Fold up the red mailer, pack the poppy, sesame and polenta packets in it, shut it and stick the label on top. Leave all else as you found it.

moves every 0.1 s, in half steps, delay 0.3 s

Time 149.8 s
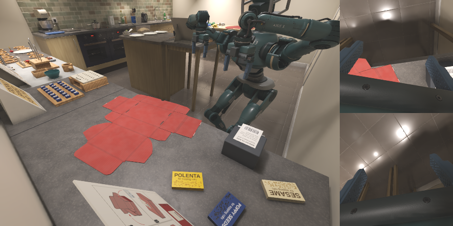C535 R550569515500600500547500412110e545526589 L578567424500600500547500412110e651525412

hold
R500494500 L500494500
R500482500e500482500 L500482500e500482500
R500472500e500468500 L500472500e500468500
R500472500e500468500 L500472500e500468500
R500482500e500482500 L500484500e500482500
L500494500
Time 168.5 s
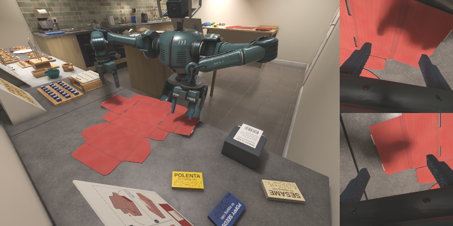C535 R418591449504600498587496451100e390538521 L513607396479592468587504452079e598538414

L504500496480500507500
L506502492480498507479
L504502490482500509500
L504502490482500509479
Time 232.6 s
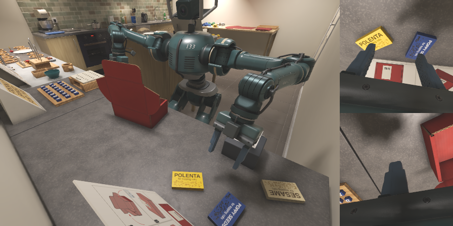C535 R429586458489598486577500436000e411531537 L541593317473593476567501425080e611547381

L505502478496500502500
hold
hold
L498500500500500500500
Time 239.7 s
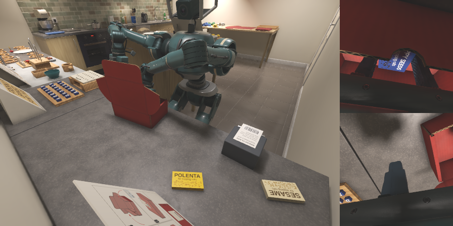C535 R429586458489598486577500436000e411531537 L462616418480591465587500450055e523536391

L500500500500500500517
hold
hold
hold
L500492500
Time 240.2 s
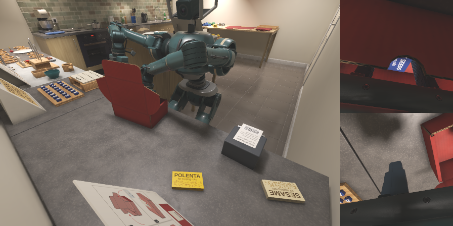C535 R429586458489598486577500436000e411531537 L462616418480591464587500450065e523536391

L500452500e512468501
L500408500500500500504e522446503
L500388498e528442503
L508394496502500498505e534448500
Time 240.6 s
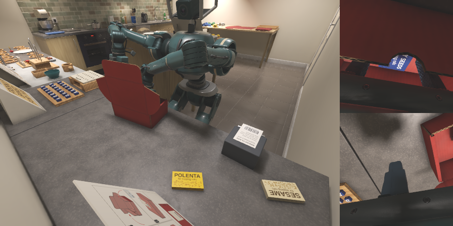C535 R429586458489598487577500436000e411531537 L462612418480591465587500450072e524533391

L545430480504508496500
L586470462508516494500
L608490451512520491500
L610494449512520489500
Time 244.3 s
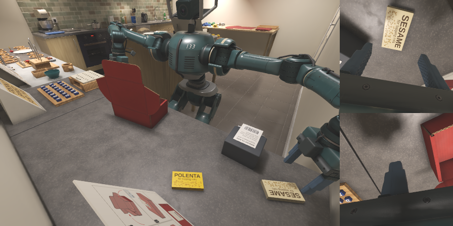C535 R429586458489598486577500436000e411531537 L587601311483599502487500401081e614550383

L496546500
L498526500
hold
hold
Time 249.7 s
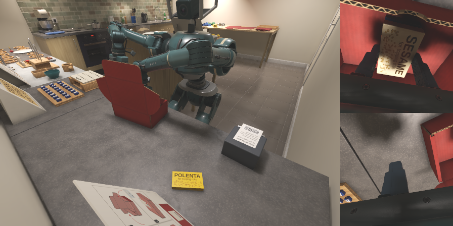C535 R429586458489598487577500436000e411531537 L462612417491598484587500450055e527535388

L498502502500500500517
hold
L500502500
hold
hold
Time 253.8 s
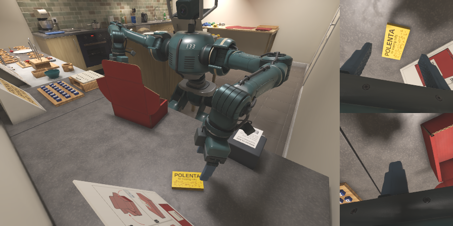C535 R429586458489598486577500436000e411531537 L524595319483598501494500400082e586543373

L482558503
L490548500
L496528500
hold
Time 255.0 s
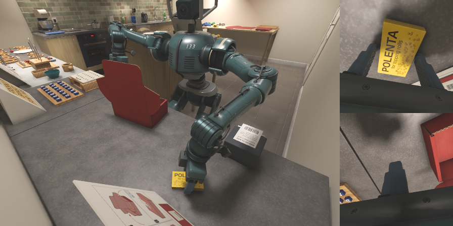C535 R429586458489598486577500436000e411531537 L514618320483599501494500400063e578553371

L500500500500500500492
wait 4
L506448500e510472504
L512398503e518452505
L513380523500492500500e535446510
L514398549502484500500
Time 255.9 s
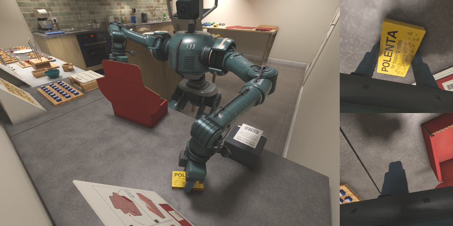C535 R429586458489598487577500436000e411531537 L515614320483599501493500400055e578551371

L514432581500474500500
L513464608500464500500
L512484622502460500500
L512490624504460500500e555490521
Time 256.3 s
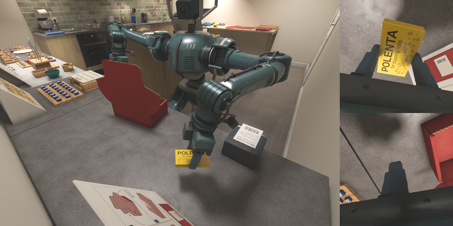C535 R429586458489598487577500436000e411531537 L517594327482598499502500400055e585543372

L512492624502460500500
L512492626502460500500
L510492626502460500500
L504492624502460500500
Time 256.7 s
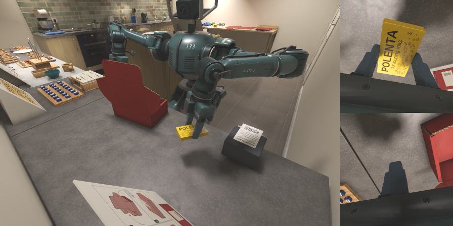C535 R429586458489598487577500436000e411531537 L520590356483598493534499406055e602540378

L485494619502462500500
L461496612502464500500e435456485
L428498593502470500500e395442481
L405500574502476500500e367446484
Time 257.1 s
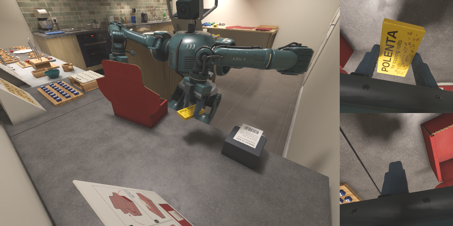C535 R429586458489598487577500436000e411531537 L520588382486598488560499420055e602537379

L391502561502480500500e356458495
L386504555502482500500e356468507
L384502553502482502500e361476518
L382502553502482502500e365484528
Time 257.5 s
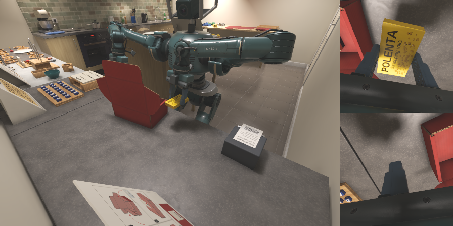C535 R429586458489598487577500436000e411531537 L505588398489598486573499432055e584528376

L382504553500482502500e372490540
L386508551500484502500e380500548
L402534545500486502500e396518543
L424564536502488502500e415534532
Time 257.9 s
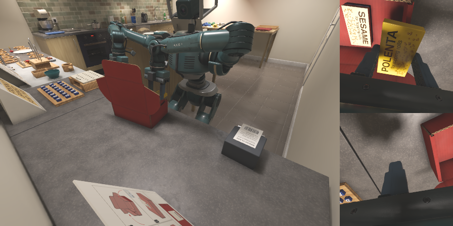C535 R429586458489598487577500436000e411531537 L481588409491599486582499442055e554522380

L457582520e447540514
L484584509
L498566502
L500542502
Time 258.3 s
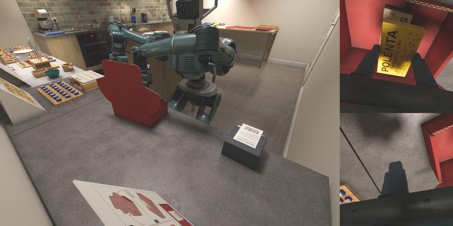C535 R429586458489598486577500436000e411531537 L462597417492599485587499451055e531525389

L500520502
hold
hold
L498502500500500500517
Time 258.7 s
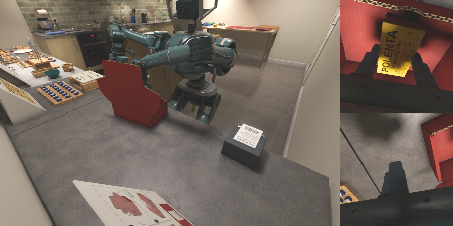C535 R429586458489598487577500436000e411531537 L462609418492599485587500451055e527532389

hold
hold
hold
hold
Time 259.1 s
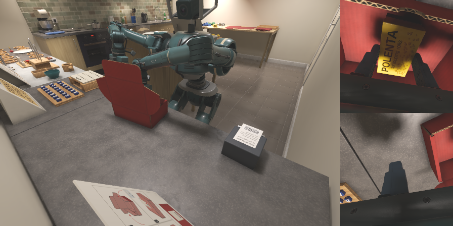C535 R429586458489598486577500436000e411531537 L462609418491598484587500451060e527533389

hold
L500482500
L500450500
L500424500500500500504
L500418498e516458507
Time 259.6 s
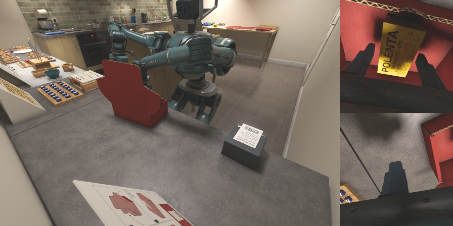C535 R429586458489598486577500436000e411531537 L461610418491598485587500451072e527533389

L521436485500502500500
L558464465500504500500
L584484448500506500500
L592488444500508498500
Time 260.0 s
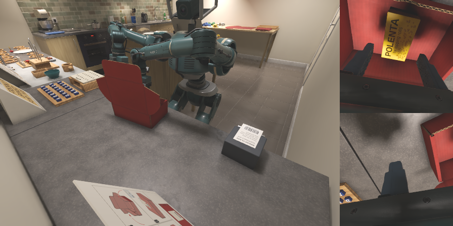C535 R429586458489598486577500436000e411531537 L462594417491598485587500451076e532524389

L592490444500508498500e605496465
L592490444500508500500
L594490444500508500500
L594490444500508498500
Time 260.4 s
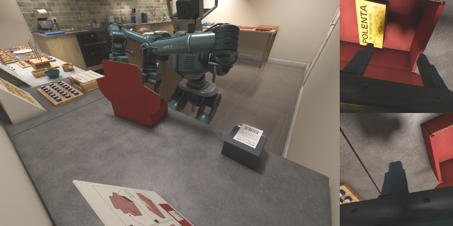C535 R429586458489598486577500436000e411531537 L477590408490598485585500447076e547524381

L592490444500506498500
L590490444500506498500e612520503
L590490444500508498500
L592488446500508498500
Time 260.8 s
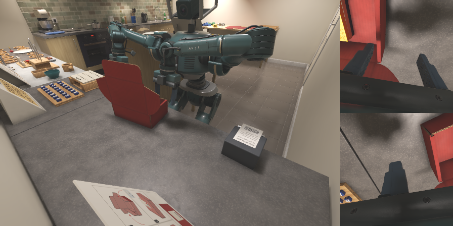C535 R429586458489598486577500436000e411531537 L497588396489598486581501442076e572526376

L572492459
L535496478
hold
hold
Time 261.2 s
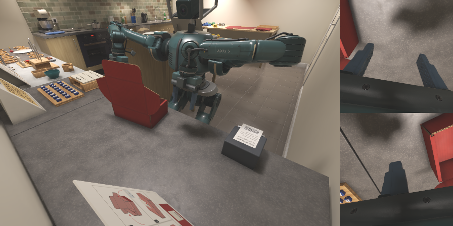C535 R429586458489598486577500436000e411531537 L519585383489598487578501437076e600534379

hold
L500500500500502500500 B498498502
B493493506
B486486511
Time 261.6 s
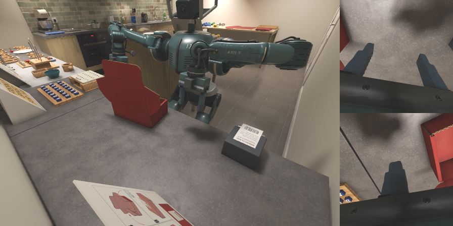C535 R429586458489598486577500436000e411531537 L521585382489599487578500437076e601534379

B480478517
B474472522
B470468525
B469467526
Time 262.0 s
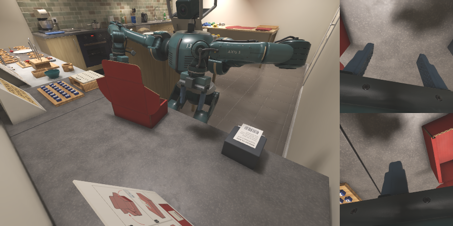C535 R429586460489598487578500438000e410531539 L523585385489599487578500438076e603535384

B469467527
B471469526
B474472522
B479478517
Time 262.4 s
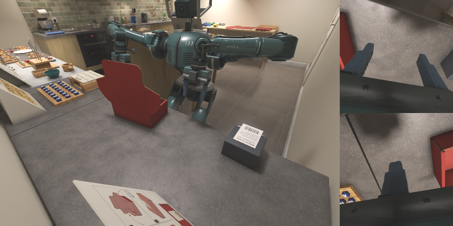C535 R429586472490598485583500444000e403531550 L528585405490599486583500444076e609535413

B485485512
B493492507
hold
hold
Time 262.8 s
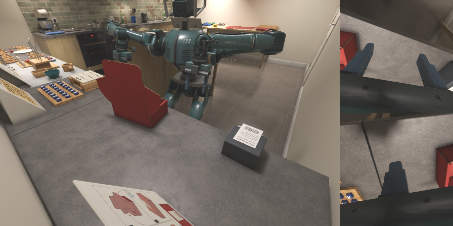C535 R428586481491598485586500449000e398531556 L532585420491598485586500449076e611535431

hold
hold
hold
R500498494500504498511 L496498496502498502494
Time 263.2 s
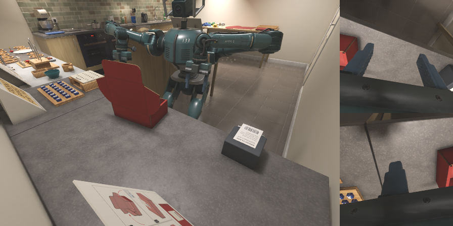C535 R428586481491598485587500450000e398531556 L532585421491599485587500450076e611535432

R498484462497520488500 L473486481513484511500
R499470426497538476519 L450472464527468523492
R498466406497548472500 L438466455533460526500
R498464404495550472513 L436464453533460528494
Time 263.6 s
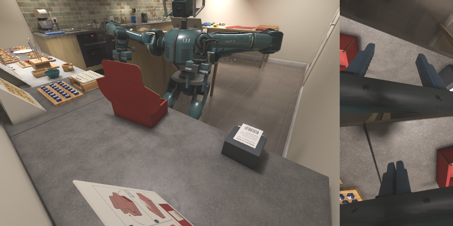C535 R428584478494599484583497445011e398530554 L530584420488599488589505454070e610534431

R498462406493550470500e515480441 L436462453531460529500
R496464408495550470510 L436462453531460529495
R492466414497550472500 L436462453535460528500e469500485
R486472421501548470503 L436462455539462528497e467502485
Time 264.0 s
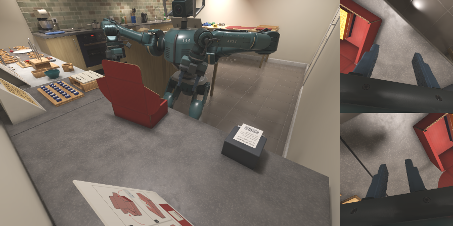C535 R427577458509598481555479419033e400526540 L516576410469595507594532487059e604534428

R481474431505548470500 L440464459545466528500
R477480441509546470500 L442466463553468526500
R474484449511546467500 L448468468559472523500
R470488455513546467500 L451468472563476525500
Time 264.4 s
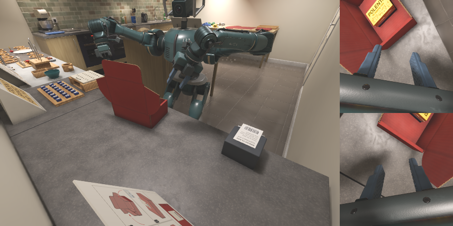C535 R425570441523595477517473405044e404525528 L503568400447582522584548524051e596535424

R468488457515544467500 L453468474567478525500e449560476
R468488459515542467500 L455470474569482525500e447580480
R466490460517544467500 L457472474571482525500
R468490463515542469500 L457468472571482523500
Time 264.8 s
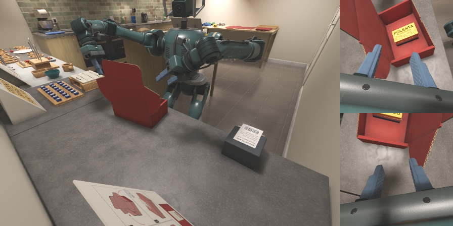C535 R419567430538589476478483404044e407528518 L492560394428555543568541561051e586544420

R481494477509526482500 L459466470571482523500e442590499
L463470470565484523500e446596504
L479482477547488516500e466566506
L492494490518494507500e490526502
